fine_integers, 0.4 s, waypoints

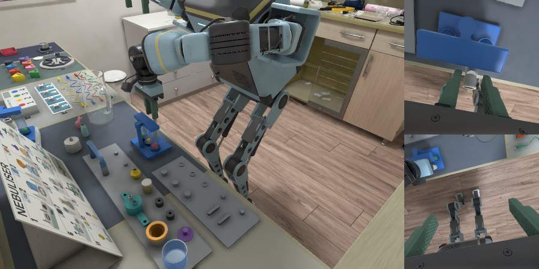R 396 -136 434, 0 0 -100, 0 -100 0, 110. L 476 35 123, 0 1 -100, 0 -100 -1, 31. Base. Camera 835 755 613, -51 -62 -60, -78 63 0
39593,-13606,43364,31407,5,-5,11000,47580,3464,12323,-31276,-34,68,3082,0,0,0

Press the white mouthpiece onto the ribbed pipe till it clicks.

39563,-13603,43353,31407,6,-1,11000,45260,3437,20403,-31229,-45,154,7082,9,-8,-3
